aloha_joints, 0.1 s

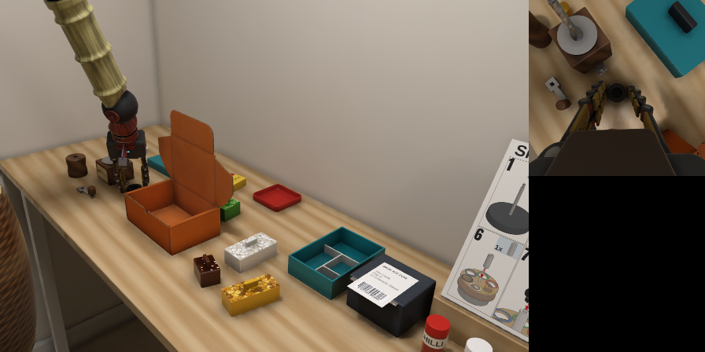R joints 4 14 65 78 75 17 -113, 604 37 32, 32 25 -91, 62 -79 0, 47. Torso joints 363. Base. Camera -283 -847 625, 80 43 -43, 48 -88 2
[0.071, 0.247, 1.137, 1.356, 1.304, 0.292, -1.981, 0.35, 0.363, 0.000, 0.000, 0.000]

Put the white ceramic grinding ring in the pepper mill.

[0.068, 0.230, 1.057, 1.433, 1.241, 0.296, -1.912, 0.42, 0.363, 0.000, 0.000, 0.000]
